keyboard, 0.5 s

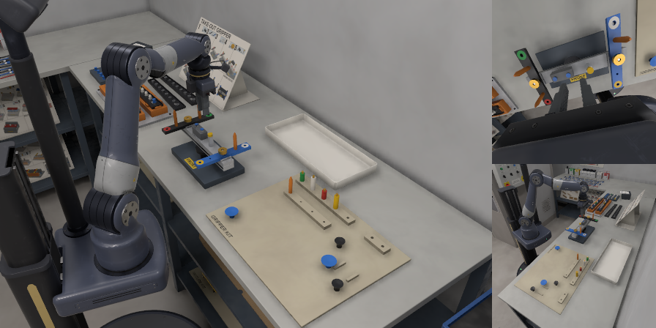R -165 750 1339, 0 100 1, 54 1 -84, 26. Camera 972, -2 59 81, 100 3 0

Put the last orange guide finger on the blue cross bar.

> d93 r1 s67
